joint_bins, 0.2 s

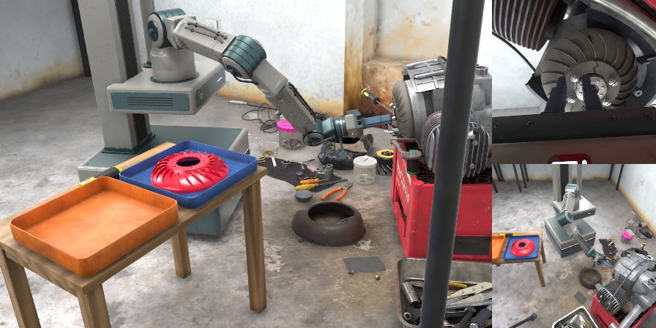R joints 40 92 39 89 -46 -72 119, 751 -46 392, 98 13 18, -1 84 -55, 21. Torso joints 115. Base. Camera 746 -1589 952, -25 87 -42, 97 25 -6

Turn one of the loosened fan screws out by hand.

126 129 129 123 129 131 130 49 128 128 128 128
